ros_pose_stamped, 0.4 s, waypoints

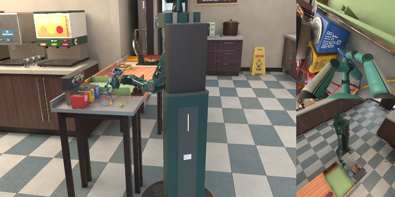R 557 406 47, 30 67 -68, -28 -62 -73, 17, tips 0 29 104, 8 4 149, -10 6 151. Base. Camera -1538 507 645, 93 -20 -30, -21 -98 -2
pose: {position: {x: 0.5566, y: 0.4057, z: 0.0469}, orientation: {x: -0.897, y: 0.191, z: -0.084, w: 0.390}}
gripper: {position: 0.0168}
thumb: {thumb_x: 0.0000, thumb_y: 0.0293, thumb_z: 0.1043}
index: {index_x: 0.0077, index_y: 0.0044, index_z: 0.1488}
middle: {middle_x: -0.0103, middle_y: 0.0059, middle_z: 0.1513}
base: {forward: 0.0000, left: 0.0000, turn_left: 0.000}

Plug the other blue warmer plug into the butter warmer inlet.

pose: {position: {x: 0.5676, y: 0.4101, z: 0.0423}, orientation: {x: -0.898, y: 0.194, z: -0.085, w: 0.386}}
gripper: {position: 0.0018}
thumb: {thumb_x: 0.0000, thumb_y: 0.0292, thumb_z: 0.1038}
index: {index_x: -0.0004, index_y: 0.0000, index_z: 0.1435}
middle: {middle_x: -0.0008, middle_y: 0.0002, middle_z: 0.1462}
base: {forward: 0.0002, left: 0.0000, turn_left: 0.001}
